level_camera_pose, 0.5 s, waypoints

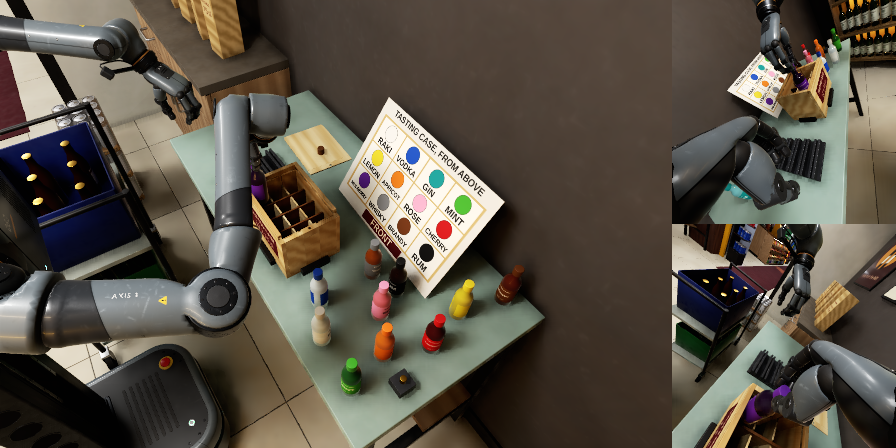R -194 670 743, -1 100 2, -49 -2 87, 11, tips 17 33 123, 25 60 125, 6 61 124, -14 43 57. L -411 687 939, 0 100 0, -97 0 24, 34, tips 17 -21 123, 26 -72 124, 6 -72 124, -13 -40 66. Base. Camera 911, 0 77 64, 100 1 0
R451667436499600502451498587011t500500500i500500500m500500500r500500500 L397672485500600500403500524034t500500500i500500500m500500500r500500500 B500500500

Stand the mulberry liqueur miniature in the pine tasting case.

R451682436499600502451498587000t501519493i499489496m500490496
